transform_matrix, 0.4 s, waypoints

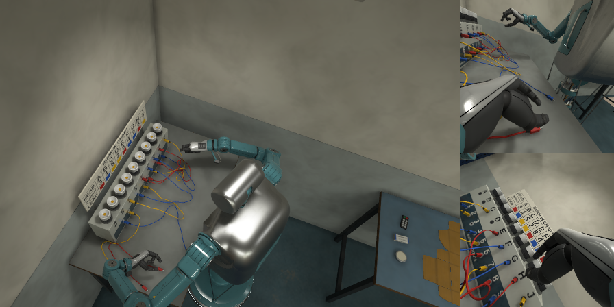R 518 -168 247, 65 29 -70, 40 66 63, 13, tips 15 27 124, 16 66 126, 6 44 74. L 228 325 88, -77 -30 -56, -37 93 1, 12, tips 15 -28 124, 16 -66 125, 6 -43 74. Base. Camera -124 552 1726, 25 -50 -83, -77 -62 14
right matrix: -0.650 0.395 0.649 0.518 0.690 0.664 0.288 -0.168 -0.317 0.635 -0.705 0.247; gripper: 0.013; thumb: 0.015 0.027 0.124; index: 0.016 0.066 0.126; middle: 0.006 0.044 0.074
left matrix: -0.518 -0.371 -0.770 0.228 -0.212 0.928 -0.305 0.325 0.828 0.005 -0.560 0.088; gripper: 0.012; thumb: 0.015 -0.028 0.124; index: 0.016 -0.066 0.125; middle: 0.006 -0.043 0.074
base: 0.000 0.000 0.000

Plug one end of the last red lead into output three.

right thumb: 0.015 0.027 0.125; index: 0.015 0.066 0.126
left matrix: -0.519 -0.373 -0.769 0.232 -0.207 0.928 -0.310 0.325 0.830 -0.002 -0.558 0.031; gripper: 0.009; thumb: 0.015 -0.031 0.124; index: 0.015 -0.063 0.125
